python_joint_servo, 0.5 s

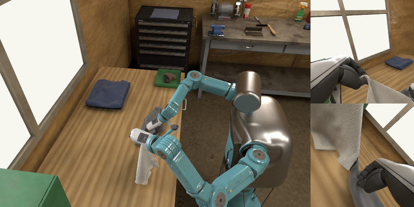R joints 111 18 -103 91 63 -62 67, 603 -20 904, 1 -2 -100, 96 27 1, 0, tips 15 45 122, 21 61 126, 3 58 125. L joints 105 50 -39 76 90 -82 25, 607 295 1236, 17 -56 -81, -95 12 -29, 0, tips 17 -41 124, 22 -54 125, 5 -51 123. Torso joints 211. Base. Camera 447 947 1979, 11 -76 -64, -99 -15 1
right.servo_j([1.939, 0.323, -1.801, 1.596, 1.096, -1.084, 1.178])
right.gripper.move(0.000)
right.move_thumb(0.015, 0.045, 0.122)
right.move_index(0.021, 0.061, 0.126)
right.move_middle(0.003, 0.058, 0.125)
left.servo_j([1.838, 0.880, -0.673, 1.331, 1.568, -1.426, 0.442])
left.gripper.move(0.000)
left.move_thumb(0.017, -0.041, 0.124)
left.move_index(0.022, -0.054, 0.125)
left.move_middle(0.005, -0.051, 0.123)
torso.move(0.211)
base.move(0.000, 0.000, 0.000)

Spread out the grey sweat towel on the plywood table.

right.servo_j([1.930, 0.323, -1.815, 1.591, 1.096, -1.096, 1.176])
right.move_thumb(0.020, 0.075, 0.104)
right.move_index(0.020, 0.032, 0.112)
right.move_middle(0.005, 0.046, 0.118)
left.servo_j([1.881, 0.872, -0.667, 1.270, 1.566, -1.455, 0.409])
left.move_thumb(0.021, -0.077, 0.103)
left.move_index(0.019, -0.030, 0.112)
left.move_middle(0.005, -0.044, 0.118)
